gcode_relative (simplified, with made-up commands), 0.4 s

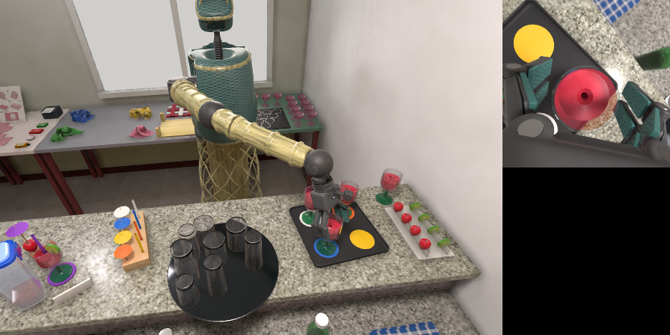R 989 326 1222, 31 23 -92, 58 -82 -1, 96. Base. Camera 1573 9 1954, -79 7 -61, 11 99 -2

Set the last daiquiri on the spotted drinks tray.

G91 G1 X-24.5 Y-5.6 Z42.8 A-1.3 B1.6 C1.0 S95.9
